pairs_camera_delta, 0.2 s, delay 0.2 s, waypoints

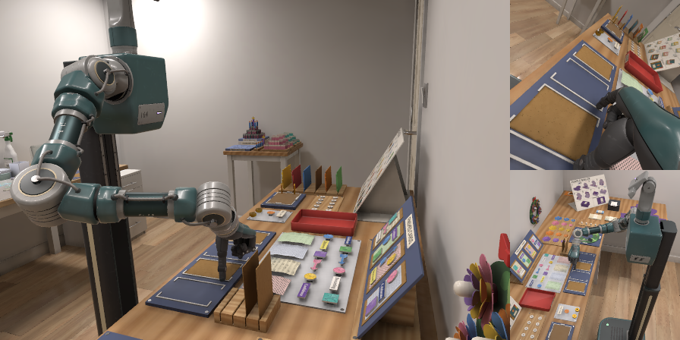R -55 227 870, 2 96 28, 36 -27 89, 61, tips 15 -5 125, 15 98 125, 7 43 74, -10 40 66, -21 39 59. Base. Camera 420, -4 -98 -21

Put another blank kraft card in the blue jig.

position x=-1 y=-19 z=-5 rotation rx=-0.1 ry=-0.1 rz=-0.1 grip=-1 thumb thumb_x=+0 thumb_y=+1 thumb_z=+1 index index_x=+0 index_y=+2 index_z=+0 middle middle_x=+0 middle_y=+1 middle_z=-1 ring ring_x=+0 ring_y=+0 ring_z=+0 little little_x=+0 little_y=+0 little_z=+0 | base forward=-1 left=+0 turn_left=+0.0
